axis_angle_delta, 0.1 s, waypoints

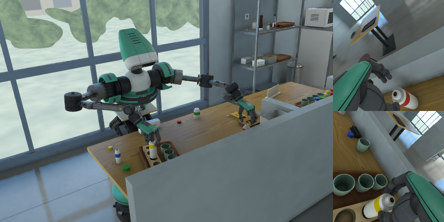R 559 -179 128, 7 3 -100, 85 52 8, 32, tips 16 19 124, 24 66 126, 6 67 125, -10 43 56, -22 42 51. L 690 400 131, 8 3 -100, -97 -25 -8, 52, tips 15 -13 124, 24 -80 125, 6 -81 125, -10 -40 66, -21 -39 60. Base. Camera 1815 -854 913, -78 48 -39, 54 84 -6

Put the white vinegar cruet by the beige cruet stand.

right position: 0.1 0.0 -1.7; rotation: -0.09 0.35 0.93 0.4; gripper: 1.8; thumb: 0.0 1.6 -0.3; index: -0.1 -0.8 -0.3; middle: 0.0 -0.7 -0.3; ring: 0.0 0.0 0.0; little: 0.1 -0.1 0.1
left position: -0.2 0.1 -2.2; rotation: 0.14 0.88 -0.45 0.4; thumb: 0.0 0.0 0.0; index: 0.0 0.1 0.0; middle: 0.0 0.0 0.0; ring: 0.0 0.0 0.1; little: 0.0 0.0 0.0
base: 0.0 -0.1 0.0
